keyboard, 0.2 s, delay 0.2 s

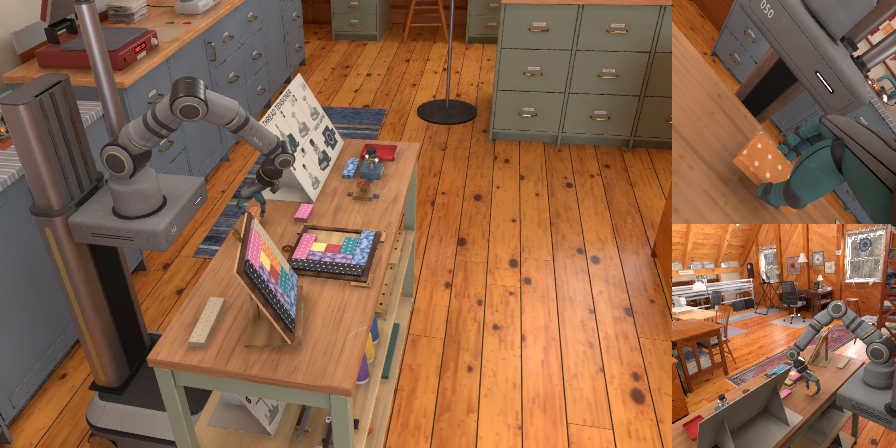R -290 972 1542, 1 100 0, -99 1 15, 35, tips 13 14 105, 17 61 105, 4 62 105. Base. Camera 1796, -3 55 83, 100 5 0

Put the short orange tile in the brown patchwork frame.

> d22 r8 w1 k1 e8 l1 x15
